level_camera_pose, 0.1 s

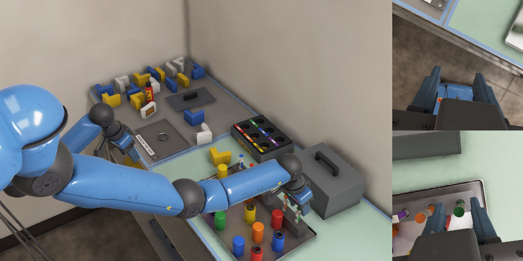R 301 982 851, 29 94 18, 53 0 -85, 38. L -252 922 1047, 23 94 25, 74 0 -68, 50. Base. Camera 1104, -2 62 79, 100 3 0
R575746463529594518553500415038 L437731512523594525574500432050 B500500500

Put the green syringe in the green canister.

R575751462529594519554500416017
